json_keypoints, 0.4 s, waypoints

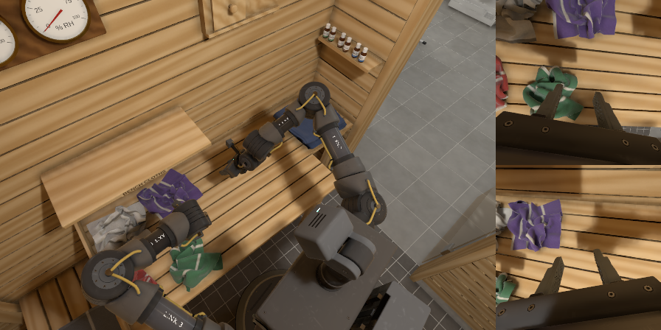R 577 -178 196, 57 10 -81, 17 -99 0, 51. L 486 87 194, 28 -11 -95, -33 -94 2, 52. Base. Camera 122 238 1189, 34 -41 -85, -75 -66 2
{"right": {"points": [508.3, -190.0, 294.2, 570.9, -143.2, 196.4, 582.9, -213.7, 196.4]}, "left": {"points": [452.5, 100.2, 308.9, 474.1, 52.6, 195.0, 497.7, 120.8, 193.8]}, "base": [0.0, 0.0, 0.000]}

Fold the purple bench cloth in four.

{"right": {"points": [514.0, -172.1, 237.5, 569.6, -118.5, 140.0, 591.0, -180.4, 140.2]}, "left": {"points": [499.3, 140.7, 258.6, 527.0, 86.8, 150.0, 558.9, 143.6, 149.5]}, "base": [-0.1, 0.0, 0.000]}
